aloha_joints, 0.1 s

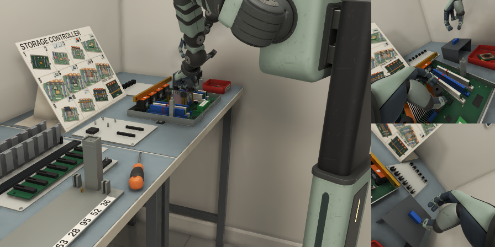R joints 118 14 1 68 -13 -16 -27, 672 -251 134, 1 0 -100, 94 35 1, 28, tips 12 19 104, 20 60 105, 5 59 105, -8 34 56. L joints 113 -6 33 102 12 31 22, 506 -73 63, 1 -50 -86, -100 -3 1, 34, tips 13 -16 104, 20 -63 105, 6 -62 105, -8 -34 55. Torso joints 795. Base. Camera -435 1052 481, 61 -71 -36, -75 -66 2
[1.979, -0.110, 0.572, 1.784, 0.212, 0.542, 0.392, 0.43, 0.013, -0.016, 0.104, 0.020, -0.063, 0.105, 0.006, -0.062, 0.105, -0.008, -0.034, 0.055, 2.053, 0.240, 0.015, 1.185, -0.233, -0.287, -0.465, 0.34, 0.012, 0.019, 0.104, 0.020, 0.060, 0.105, 0.005, 0.059, 0.105, -0.008, 0.034, 0.056, 0.795, 0.000, 0.000, 0.000]

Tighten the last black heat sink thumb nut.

[1.950, -0.172, 0.689, 1.780, 0.562, 0.606, 0.742, 0.43, 0.013, -0.016, 0.104, 0.020, -0.063, 0.105, 0.005, -0.063, 0.105, -0.008, -0.034, 0.055, 2.052, 0.240, 0.015, 1.182, -0.233, -0.288, -0.464, 0.35, 0.012, 0.019, 0.104, 0.020, 0.060, 0.105, 0.005, 0.059, 0.105, -0.008, 0.034, 0.056, 0.795, 0.000, 0.000, 0.000]
